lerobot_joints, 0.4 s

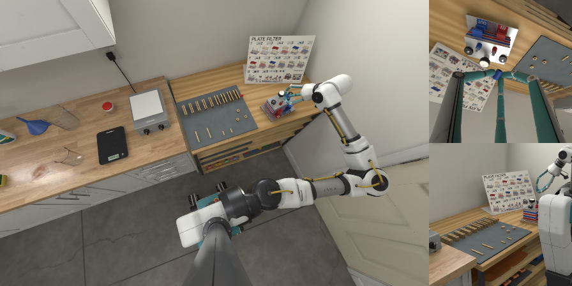R joints 95 109 -75 116 96 -72 -72, 450 -612 228, 55 7 -84, 13 98 16, 10, tips 0 -20 199, 5 4 200, -6 4 199. Torso joints 342. Base. Camera 64 -32 981, 34 -13 -93, -36 -93 -1
{"j1.pos": 94.7, "j2.pos": 108.8, "j3.pos": -75.1, "j4.pos": 116.4, "j5.pos": 95.9, "j6.pos": -72.1, "j7.pos": -71.8, "grip.pos": 6, "thumb_x.pos": 0.0, "thumb_y.pos": -19.8, "thumb_z.pos": 199.0, "index_x.pos": 5.2, "index_y.pos": 4.4, "index_z.pos": 199.6, "middle_x.pos": -5.9, "middle_y.pos": 4.1, "middle_z.pos": 199.5, "t1.pos": 342.1, "forward.pos": 0.0, "left.pos": 0.0, "turn_left.pos": 0.0}

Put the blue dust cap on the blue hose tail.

{"j1.pos": 111.9, "j2.pos": 126.2, "j3.pos": -100.1, "j4.pos": 112.7, "j5.pos": 111.2, "j6.pos": -38.0, "j7.pos": -116.1, "grip.pos": 0, "thumb_x.pos": 0.0, "thumb_y.pos": -11.2, "thumb_z.pos": 197.0, "index_x.pos": 2.9, "index_y.pos": -0.8, "index_z.pos": 198.2, "middle_x.pos": -3.0, "middle_y.pos": -1.8, "middle_z.pos": 197.8, "t1.pos": 344.6, "forward.pos": 0.0, "left.pos": 0.0, "turn_left.pos": 0.0}
